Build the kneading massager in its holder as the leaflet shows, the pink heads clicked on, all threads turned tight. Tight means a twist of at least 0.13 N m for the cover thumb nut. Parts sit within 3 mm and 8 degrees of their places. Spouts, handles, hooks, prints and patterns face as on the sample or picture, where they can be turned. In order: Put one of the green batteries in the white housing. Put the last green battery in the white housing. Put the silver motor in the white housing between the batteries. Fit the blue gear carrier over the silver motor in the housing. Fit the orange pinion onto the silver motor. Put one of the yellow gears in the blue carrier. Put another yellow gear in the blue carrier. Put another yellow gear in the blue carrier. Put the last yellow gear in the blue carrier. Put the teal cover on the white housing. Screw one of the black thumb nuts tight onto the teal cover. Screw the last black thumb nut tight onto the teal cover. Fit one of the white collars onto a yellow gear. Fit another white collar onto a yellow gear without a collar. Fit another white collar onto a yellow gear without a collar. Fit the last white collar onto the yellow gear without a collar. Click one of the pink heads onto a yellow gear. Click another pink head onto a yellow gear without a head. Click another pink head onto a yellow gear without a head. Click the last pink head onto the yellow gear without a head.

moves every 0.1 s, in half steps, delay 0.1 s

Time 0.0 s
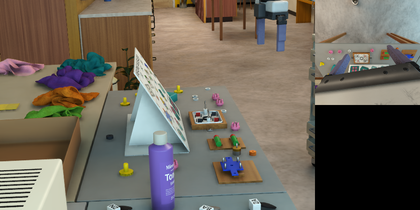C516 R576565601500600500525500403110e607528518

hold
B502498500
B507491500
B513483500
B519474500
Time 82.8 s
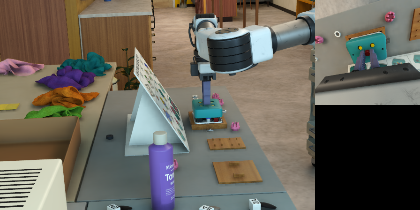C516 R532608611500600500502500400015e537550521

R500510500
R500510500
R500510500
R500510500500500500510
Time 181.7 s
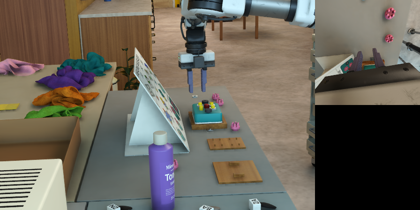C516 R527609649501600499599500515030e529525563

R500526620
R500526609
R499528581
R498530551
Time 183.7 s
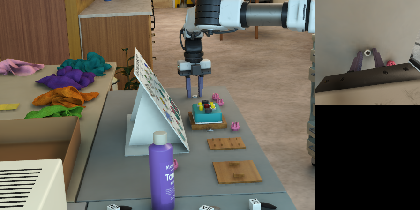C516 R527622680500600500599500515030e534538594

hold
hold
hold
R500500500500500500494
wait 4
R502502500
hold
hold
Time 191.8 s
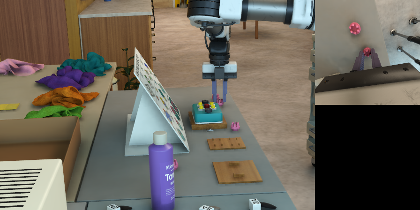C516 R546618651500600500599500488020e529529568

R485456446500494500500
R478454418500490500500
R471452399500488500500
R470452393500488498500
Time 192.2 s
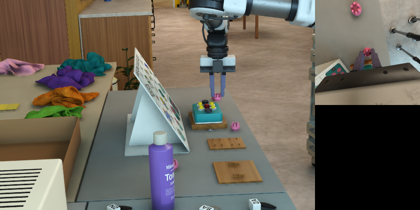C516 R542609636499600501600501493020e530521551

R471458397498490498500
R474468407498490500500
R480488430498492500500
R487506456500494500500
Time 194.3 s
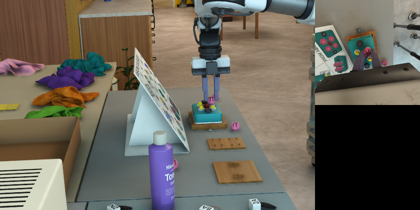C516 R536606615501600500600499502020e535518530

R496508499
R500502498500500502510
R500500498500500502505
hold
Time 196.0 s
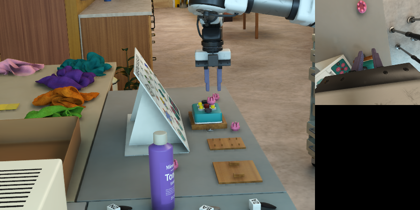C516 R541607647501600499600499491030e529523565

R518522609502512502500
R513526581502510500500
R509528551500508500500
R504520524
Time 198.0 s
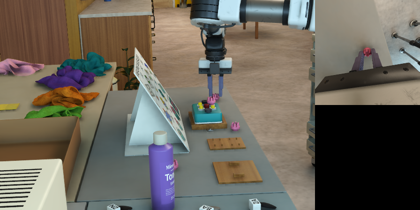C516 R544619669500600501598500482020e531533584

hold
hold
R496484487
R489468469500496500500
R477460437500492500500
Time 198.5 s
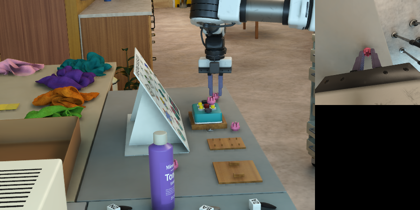C516 R544617668500600501598500482020e531532583

R470462408500490500500
R463462389500488500500
R462462381500488500500
R462464379498488498500
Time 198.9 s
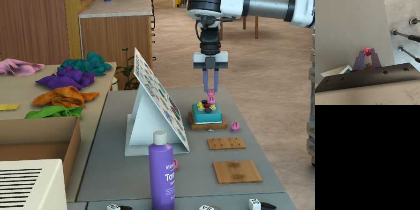C516 R537608645500600501600500491020e529523559

R462464379498488498500
R463468385498488498500
R464476394500488500500
R475496421500490500500
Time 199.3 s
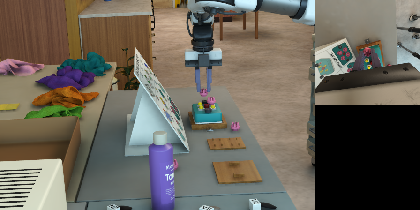C516 R530602624501600501600499498020e532518540

R484514450498492500500
R492516477
R497508492
hold
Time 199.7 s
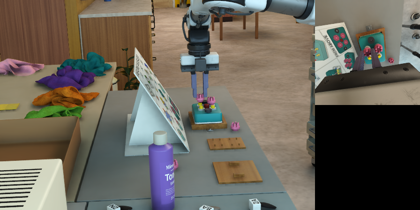C516 R527604615500600500600500503020e535517529

hold
R500504500
R500506500
R502510502
R502510502
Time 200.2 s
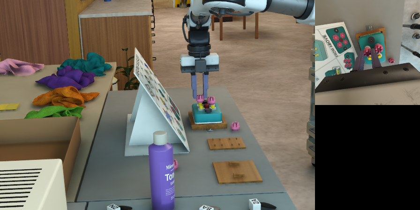C516 R527604615500600500600500503020e535518530

R504512501
R504514499502502498500
R506516499
R506518499
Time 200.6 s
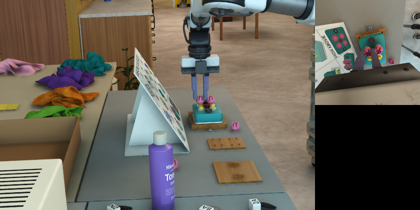C516 R527605615500600500600500502020e535518530

R508522501
R510524500
R510524500499500496500
hold
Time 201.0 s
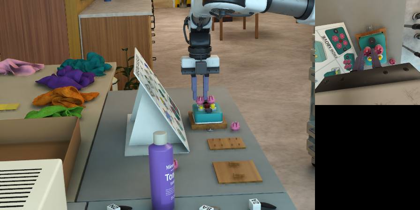C516 R527606615499600501600501502020e535518530

hold
R512522500
R512526500
R514528500
R514530500
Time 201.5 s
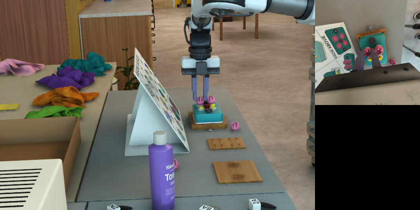C516 R527606615498600501600502503020e535518530

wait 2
R516532499
R516534499
R518536499
R518538499
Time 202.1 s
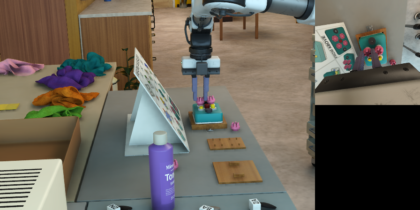C516 R527606615497600501600503503020e535518530

hold
hold
R508516499
R500502500499500494510
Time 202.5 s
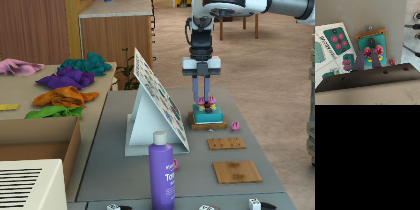C516 R528606615498600501600502502020e535518530

R498498500499500494505
hold
hold
hold
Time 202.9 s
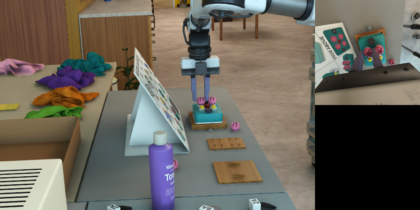C516 R528606615501600500600499502025e535519530

hold
R502498500
R503484495500496500500
R508470488500488502500
R526474471500472502500
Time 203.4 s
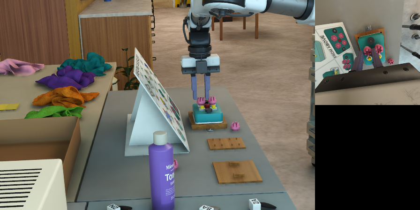C516 R528603614500600500600499506025e536517528

R547492452498458502500e526466461
R565516430498448500500e532472450
R574532419500446500508e536490437
R574538419500444500500e534528421
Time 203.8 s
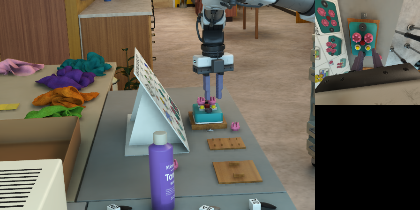C516 R538604604500600500594500534025e540512522

R565540428500446498500e529540430
R545540452500454498500e518532452
R526538473500466498500
R511526490500482500500
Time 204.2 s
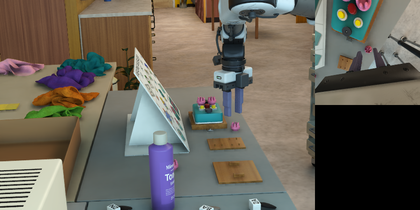C516 R551612591500600500575500566033e546518508

R503510495500494500500
hold
hold
R498510502
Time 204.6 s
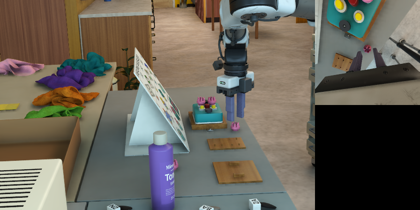C516 R551614590500600500573500568033e547519507

R498520502
R500524500
R500520500
R500512500
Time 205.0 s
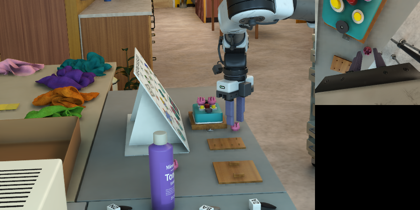C516 R551617591501600500573499568033e545521508

R500508500
hold
hold
hold
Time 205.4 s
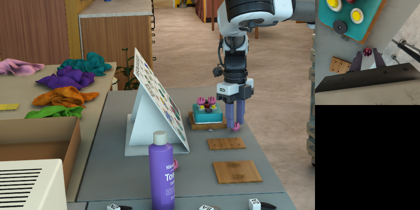C516 R551619591501600500573499568033e545522509

R500500500500500500478
hold
hold
hold
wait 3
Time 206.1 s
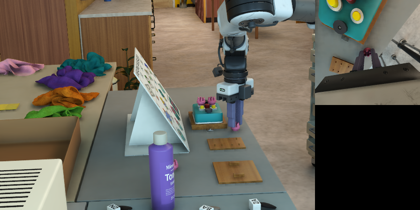C516 R551619591501600500573499568020e545522509

hold
R498478500500506500500
R493454505500514500500
R475436518500530500500
R453430534500544500500
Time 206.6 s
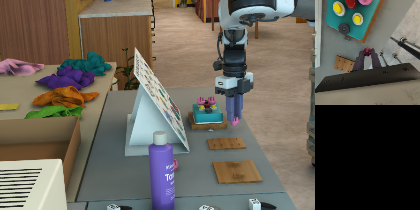C516 R549611592500600500580500560020e546517509

R429434548500552500500
R418444558500552500500
R422464556500554500500
R437486545500552500500
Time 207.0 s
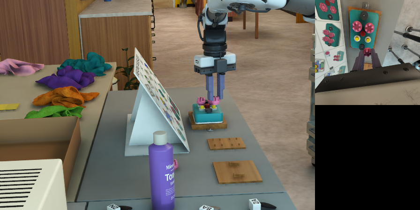C516 R533600603501600500596500527020e542514517

R460512527500544500500
R480530513500534502500
R493526505500518502500
R498512502
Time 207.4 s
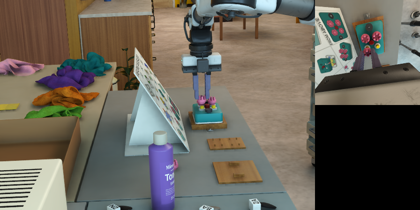C516 R528603606500600500600500503020e539518520

hold
R500500500500500500500
hold
R500500500
R502504500
R502506500500502500500
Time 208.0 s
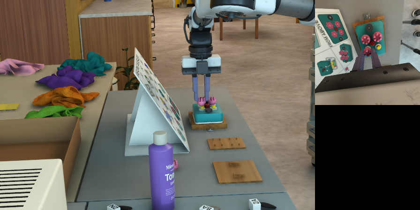C516 R528604607500600500600500502020e539519521

R500510500
R500512500
R502512500
R504514499
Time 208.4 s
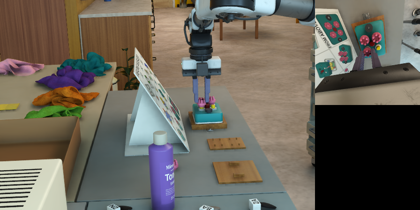C516 R528605607500600500600500502020e538519521

R506516499
R508520499
R510522500
R512526500
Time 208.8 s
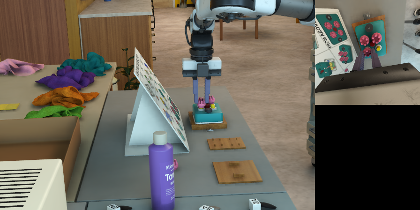C516 R528606607498600500600502502020e538519521

R514526500
R516530499
R516532499
R516534499
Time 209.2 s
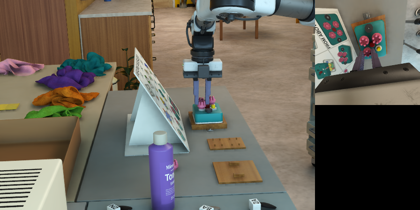C516 R528606607497600500600503502020e538520521

hold
hold
hold
R508516499
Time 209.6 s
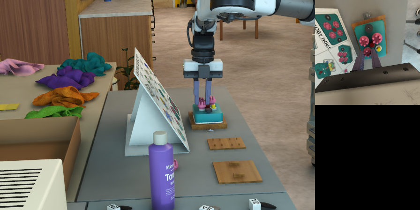C516 R528606607496600500600504502020e538520521

R502502500501500492510
R500498498499500492505
R500498500499500496500
hold
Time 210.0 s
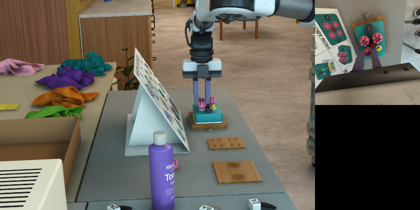C516 R528606607500600499600500502020e538520521

R500500500
hold
R500498498
R498484490
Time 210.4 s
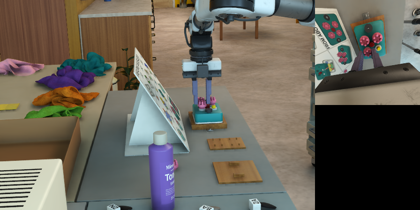C516 R528606607500600500600500502025e538520521

R498474474500498500500
R498480439500496500500
R498498405500494500500
R494510377500492502500
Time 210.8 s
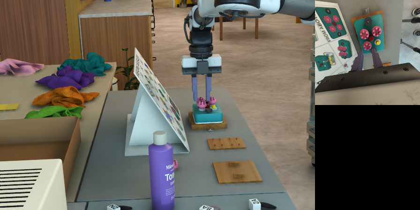C516 R528602598500600500600500504025e545517511

R494514363500492502507
R491516358500492502500
R485518359500490500500
R477518362498490500500
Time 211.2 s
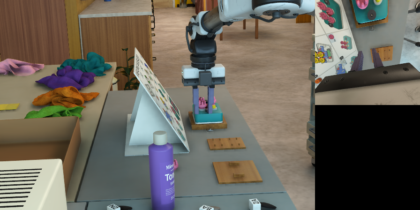C516 R526605571499600501600501509032e564516490

R469516363498490500500
R458514371500492498500
R448514381500492498500
R435514399500492498500
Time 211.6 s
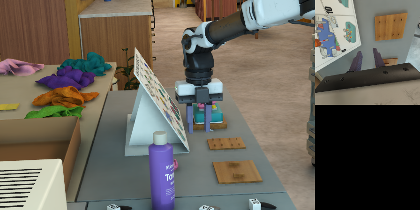C516 R519608544499600501599500516032e578518481

R427516417500490498500
R436520442
R455526463498496500500
R477518482
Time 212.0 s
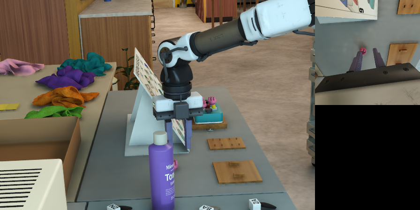C516 R506612528501600501598499521032e576523481

hold
R500500500
hold
R500502500
